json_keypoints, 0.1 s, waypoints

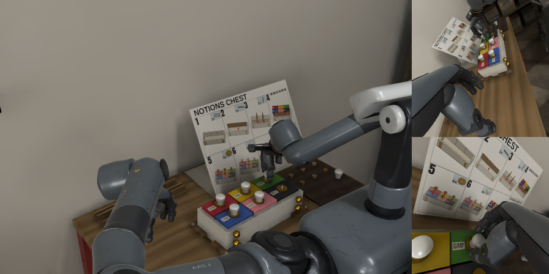R 571 -185 118, 0 -1 -100, 86 -50 1, 29, tips 17 23 123, 26 69 125, 6 68 125, -13 42 57. L 438 260 209, 1 0 -100, -52 85 0, 66, tips 17 -6 124, 27 -88 125, 6 -88 125, -13 -40 67. Base. Camera -333 623 936, 73 -47 -50, -54 -84 0
{"right": {"points": [570.4, -184.2, 237.9, 549.6, -172.8, 117.8, 591.9, -197.5, 118.1], "thumb": [16.7, 23.2, 123.4], "index": [25.5, 69.0, 124.8], "middle": [5.6, 68.3, 124.9], "ring": [-13.5, 42.0, 56.7]}, "left": {"points": [437.2, 260.6, 329.4, 415.7, 296.9, 209.2, 460.3, 223.9, 209.6], "thumb": [16.6, -5.7, 123.8], "index": [27.3, -87.8, 125.0], "middle": [5.6, -87.6, 124.5], "ring": [-13.1, -40.3, 66.5]}, "base": [0.0, 0.0, 0.000]}

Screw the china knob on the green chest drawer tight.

{"right": {"points": [571.2, -185.0, 237.1, 546.3, -183.6, 117.2, 595.6, -187.3, 117.1], "thumb": [16.7, 24.5, 123.5], "index": [25.3, 69.6, 124.7], "middle": [5.6, 69.9, 124.9], "ring": [-13.5, 41.0, 61.7]}, "left": {"points": [437.1, 259.7, 329.4, 415.5, 296.3, 209.3, 460.3, 223.2, 209.6], "thumb": [16.8, -5.7, 123.8], "index": [27.8, -88.4, 125.0], "ring": [-13.2, -40.3, 66.6]}, "base": [-0.1, 0.0, -0.001]}
